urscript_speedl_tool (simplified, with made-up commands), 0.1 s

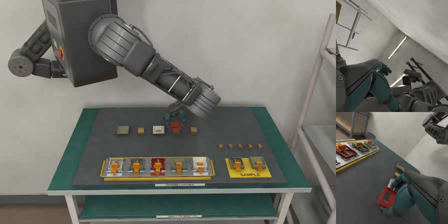R 36 799 1136, 0 100 0, -100 0 -1, 51, tips 15 14 124, 23 80 126, 6 80 125, -10 41 59. L -240 355 1174, -25 -90 -37, -97 22 10, 96, tips 15 12 123, 21 -106 124, 4 -106 125, -13 -107 122. Base. Camera 873, 0 54 84, 100 0 0

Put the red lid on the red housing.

right: speedl(in_tool([0.234, 0.077, -0.040, 0.00, 0.00, 0.00]), a=5)
right: rq_move(159)
right: set_thumb([0.000, 0.000, 0.000])
right: set_index([0.000, 0.000, 0.000])
right: set_middle([0.000, 0.000, 0.000])
right: set_ring([0.000, 0.000, 0.000])
left: speedl(in_tool([0.000, 0.000, 0.000, 0.00, 0.00, 0.00]), a=5)
left: rq_move(0)
left: set_thumb([0.000, 0.000, 0.000])
left: set_index([0.000, 0.000, 0.000])
left: set_middle([0.000, 0.000, 0.000])
left: set_ring([0.000, 0.000, 0.000])
set_base([0.000, 0.000, 0.00])
